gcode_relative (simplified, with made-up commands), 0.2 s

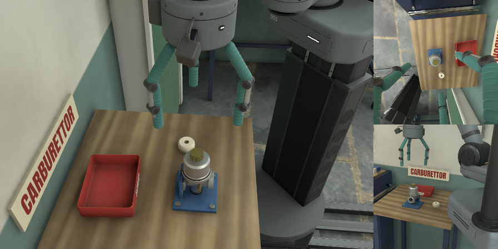R 554 197 239, 2 2 -100, 100 -1 2, 128. Base. Camera 808 557 619, -40 -61 -68, -83 55 0

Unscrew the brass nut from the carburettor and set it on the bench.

G91 G1 X-1.5 Y-2.9 Z-12.2 A-0.2 B0.7 C-11.6 S88.0
M100 (base) 0.3 -0.2 0.0
